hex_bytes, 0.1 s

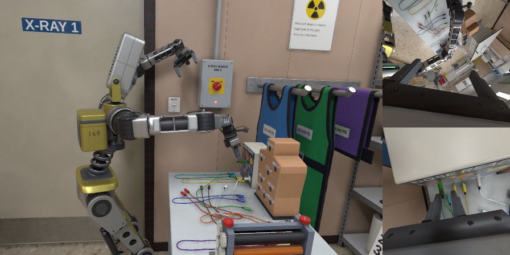R 270 442 1235, 40 92 5, 11 1 -99, 22. L -23 -7 1374, 28 62 -73, 73 -64 -26, 110. Base. Camera 1385, 1 23 97, 100 -4 0

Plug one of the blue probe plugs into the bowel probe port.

7AA9297C97DE7F884DCBD800800800800800800000800800800
